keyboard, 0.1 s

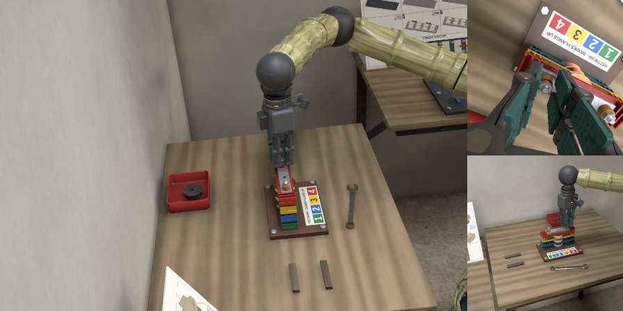R 30 811 1172, -1 100 0, 23 0 -97, 19. Camera 951, -6 56 83, 99 11 0

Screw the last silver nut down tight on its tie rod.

> x19
